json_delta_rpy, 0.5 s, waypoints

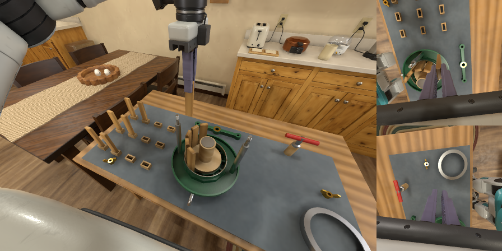R 380 -330 313, 0 0 -100, -93 36 0, 12. L 506 130 310, 0 0 -100, 99 -11 0, 10. Base. Head 17 46. Camera 147 24 521, 67 20 -72, 29 -96 0

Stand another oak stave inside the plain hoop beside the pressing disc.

{"right": {"position": {"x": 0.3, "y": -0.2, "z": -0.3}, "rotation": {"roll": 0.0, "pitch": -0.2, "yaw": 0.2}}, "left": {"position": {"x": -33.8, "y": -94.1, "z": 0.0}, "rotation": {"roll": -0.3, "pitch": 0.0, "yaw": 0.0}, "grip": 0.00}}
